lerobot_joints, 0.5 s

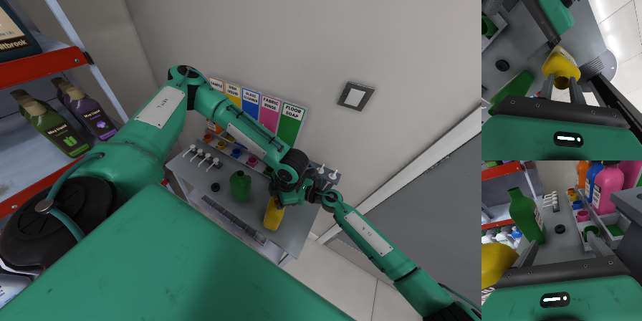R joints 42 22 -71 84 -67 30 -73, 550 116 107, 6 95 -30, 100 -6 -1, 100. L joints 90 30 -110 122 79 -73 47, 425 80 180, 0 0 -100, -74 -68 0, 31. Torso joints 709. Base. Camera 121 43 736, 54 35 -76, 55 -84 0
{"right_j1.pos": 41.7, "right_j2.pos": 22.0, "right_j3.pos": -71.4, "right_j4.pos": 84.3, "right_j5.pos": -66.7, "right_j6.pos": 30.2, "right_j7.pos": -73.0, "right_grip.pos": 91, "left_j1.pos": 90.1, "left_j2.pos": 29.8, "left_j3.pos": -110.4, "left_j4.pos": 122.3, "left_j5.pos": 78.6, "left_j6.pos": -72.8, "left_j7.pos": 46.7, "left_grip.pos": 28, "t1.pos": 708.9, "forward.pos": 0.0, "left.pos": 0.0, "turn_left.pos": 0.0}

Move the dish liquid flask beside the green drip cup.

{"right_j1.pos": 41.7, "right_j2.pos": 22.0, "right_j3.pos": -71.4, "right_j4.pos": 84.3, "right_j5.pos": -66.7, "right_j6.pos": 30.2, "right_j7.pos": -73.0, "right_grip.pos": 91, "left_j1.pos": 95.0, "left_j2.pos": 30.7, "left_j3.pos": -107.8, "left_j4.pos": 124.2, "left_j5.pos": 84.7, "left_j6.pos": -74.9, "left_j7.pos": 41.0, "left_grip.pos": 23, "t1.pos": 709.0, "forward.pos": 0.0, "left.pos": 0.0, "turn_left.pos": 0.0}
